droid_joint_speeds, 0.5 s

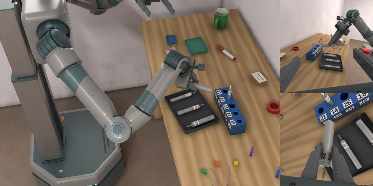R joints 41 48 -20 111 -113 95 68, 641 -336 151, 41 30 -86, -43 -77 -47, 25. L joints 28 35 -16 119 -81 56 -20, 572 82 260, 26 -96 -10, -92 -28 27, 128. Torso joints 681. Camera 280 -1505 1366, 7 69 -72, 99 -15 -5

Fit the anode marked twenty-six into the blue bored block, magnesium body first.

[0.01, -0.12, 0.22, -0.40, 0.16, -0.05, 0.61, 1.00, 0.00, 0.00, 0.00, 0.00, 0.00, 0.00, 0.00, 0.00, 0.000]
